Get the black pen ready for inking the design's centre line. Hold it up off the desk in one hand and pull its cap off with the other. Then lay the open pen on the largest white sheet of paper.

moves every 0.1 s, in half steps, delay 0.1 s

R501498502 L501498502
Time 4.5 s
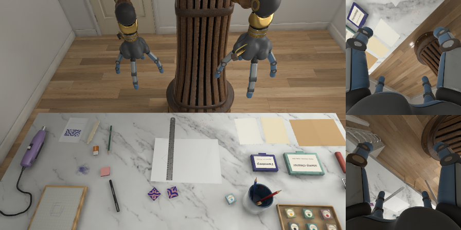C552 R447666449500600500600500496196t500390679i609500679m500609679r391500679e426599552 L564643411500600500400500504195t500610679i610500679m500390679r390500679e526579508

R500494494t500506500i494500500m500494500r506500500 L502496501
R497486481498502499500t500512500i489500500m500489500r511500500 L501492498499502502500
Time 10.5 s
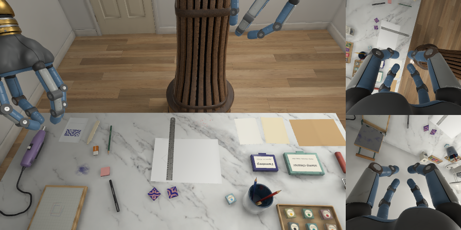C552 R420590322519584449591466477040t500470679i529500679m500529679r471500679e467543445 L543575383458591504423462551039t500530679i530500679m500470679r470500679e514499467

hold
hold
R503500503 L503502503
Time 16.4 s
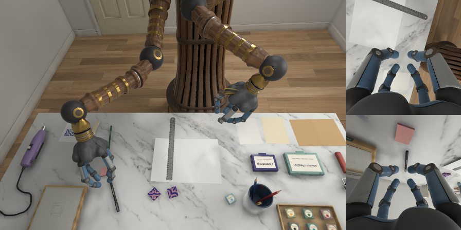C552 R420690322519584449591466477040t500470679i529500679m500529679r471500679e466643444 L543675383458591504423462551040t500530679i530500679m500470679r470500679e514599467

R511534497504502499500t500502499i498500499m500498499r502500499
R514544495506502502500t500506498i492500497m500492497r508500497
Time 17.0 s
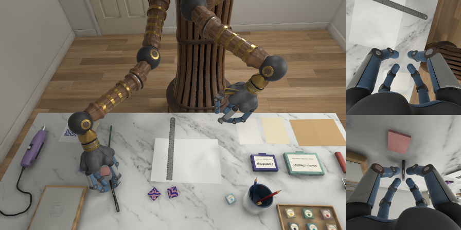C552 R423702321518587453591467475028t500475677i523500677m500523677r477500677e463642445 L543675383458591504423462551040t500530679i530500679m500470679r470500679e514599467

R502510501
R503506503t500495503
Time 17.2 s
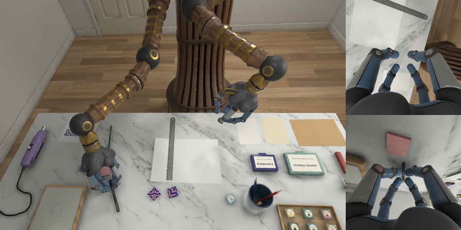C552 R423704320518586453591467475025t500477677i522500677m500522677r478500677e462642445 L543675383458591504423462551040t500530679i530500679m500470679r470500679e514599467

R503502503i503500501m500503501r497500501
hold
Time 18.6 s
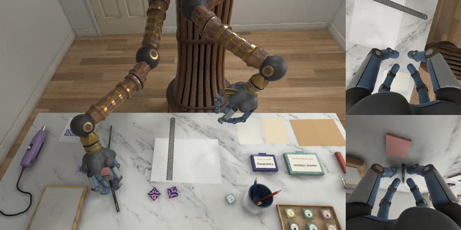C552 R423705320518586453591467474032t500475679i526500679m500526679r474500679e462643445 L543675383458591504423462551040t500530679i530500679m500470679r470500679e514599467

Rt500504498i494500497m500495497r505500497
Rt500507497i490500495m500490495r510500495
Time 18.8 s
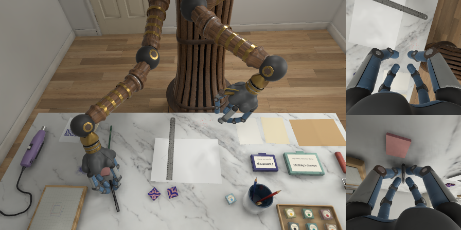C552 R423705320518586453591467475017t500482679i518500679m500518679r482500679e462643445 L543675383458591504423462551040t500530679i530500679m500470679r470500679e514599467

R501496504500500500500t500507497i490500495m500490495r510500495
Rt500499501i502500502m500502502r498500502
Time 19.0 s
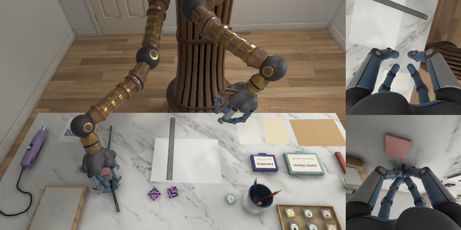C552 R423705320518586453591467475013t500483677i515500677m500516676r484500676e462643445 L543675383458591504423462551040t500530679i530500679m500470679r470500679e514599467

Rt500498502i506500503m500504503r496500503
Rt500500501i500499500m500501500r499500500
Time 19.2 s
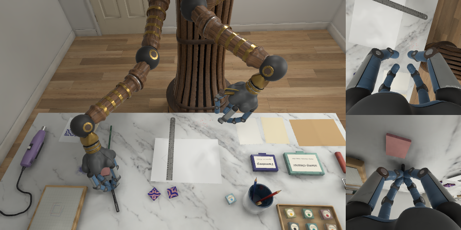C552 R423705320518586453591467475010t500485677i514500677m500514677r486500677e462643445 L543675383458591504423462551040t500530679i530500679m500470679r470500679e514599467

Rt500505498i493500497m500494497r506500497
Rt500507496i489500495m500491495r509500495
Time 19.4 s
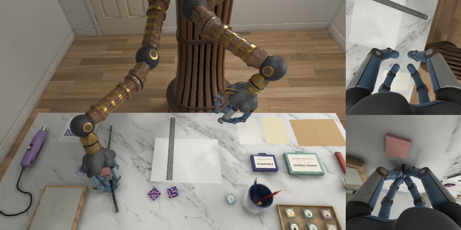C552 R423705320518586453591467474010t500485678i515500677m500515677r485500677e462643445 L543675383458591504423462551040t500530679i530500679m500470679r470500679e514599467

Rm500492496
hold
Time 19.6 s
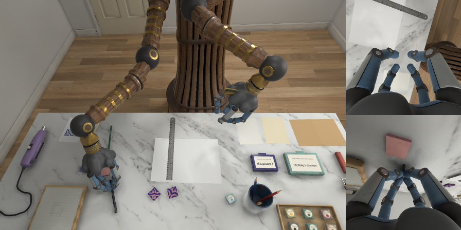C552 R423705320518586453591467474006t500487677i512501677m500512676r488500676e462643445 L543675383458591504423462551040t500530679i530500679m500470679r470500679e514599467

hold
Ri493499496r506500497
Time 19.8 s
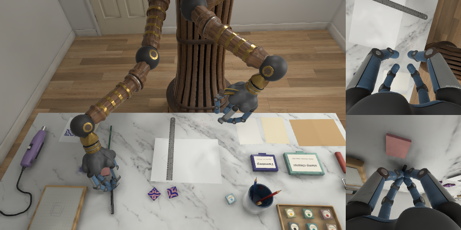C552 R423705320518586453591467474005t500487677i512501676m500512676r489500675e462643445 L543675383458591504423462551040t500530679i530500679m500470679r470500679e514599467

R503498503
R503500503
hold
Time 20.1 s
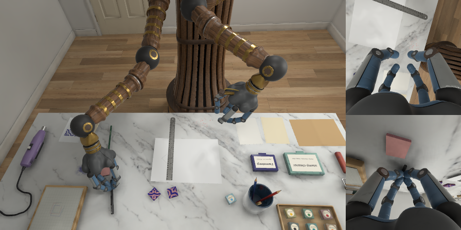C552 R423706320518586453591467475005t500487677i512501676m500512676r489500675e462643445 L543675383458591504423462551040t500530679i530500679m500470679r470500679e514599467

R503500505
R508500510502500501500
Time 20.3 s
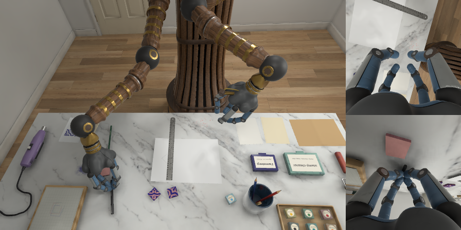C552 R423706320518586453591467475005t500487677i512501676m500512676r489500675e462643445 L543675383458591504423462551040t500530679i530500679m500470679r470500679e514599467

R514498518504498501500
R525498530506498502500
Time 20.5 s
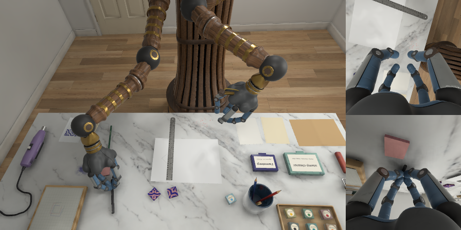C552 R424706321518587454591467474005t500487677i512501676m500512676r489500675e462643445 L543675383458591504423462551040t500530679i530500679m500470679r470500679e514599467

R533498538509498505500
R535498547515494506500e534514503
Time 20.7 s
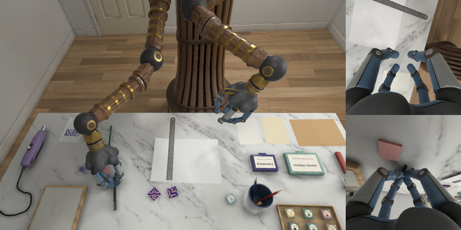C552 R427706325518588456591469474005t500487677i512501676m500512676r489500675e466646446 L543675383458591504423462551040t500530679i530500679m500470679r470500679e514599467

R532498557523494508500
R531498562526494509500
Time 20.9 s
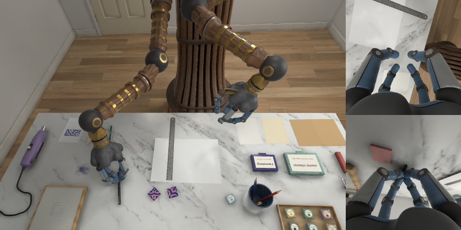C552 R431706332516592464593474474005t500487677i512501676m500512676r489500675e473650447 L543675383458591504423462551040t500530679i530500679m500470679r470500679e514599467

R528500564526492509500
R523500552521494506500
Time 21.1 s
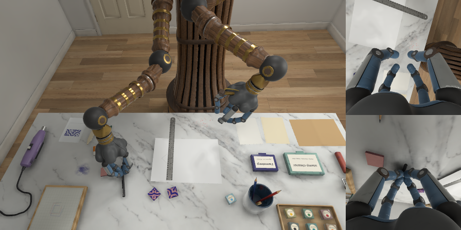C552 R434706339513595473595480475005t500487677i512501676m500512676r489500675e476652448 L543675383458591504423462551040t500530679i530500679m500470679r470500679e514599467

R515500535517496505500
R509500519515498504500t500501499i498499498m500498499r501500499
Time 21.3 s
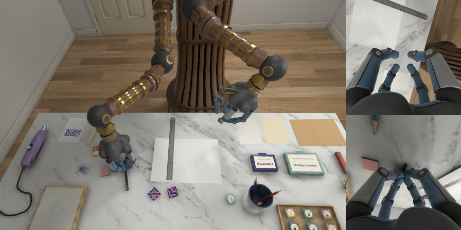C552 R436706343511597479595483475005t500487677i512501676m500512676r489500675e478653449 L543675383458591504423462551040t500530679i530500679m500470679r470500679e514599467

R508500510515500506500t500495501i505499501m500505502r494500502
R505502505518500509500t500491502i510499502m500510503r489500503
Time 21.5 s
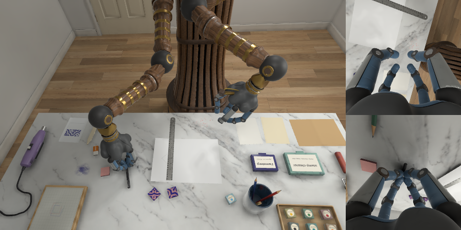C552 R436706344509598484596487474007t500486677i513500676m500513676r488500675e477651448 L543675383458591504423462551040t500530679i530500679m500470679r470500679e514599467

R503504503522500512500t500491502i510500503m500510503r489501504
R501506502522500512500r488501504
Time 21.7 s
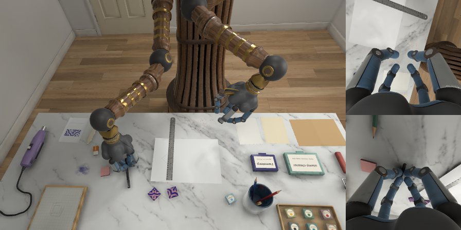C552 R436706344506599490596491474018t500481678i518500678m500518678r486500675e476649447 L543675383458591504423462551040t500530679i530500679m500470679r470500679e514599467

R501508502518500509500i503500501r487500506
R501510504511500505500r486500506
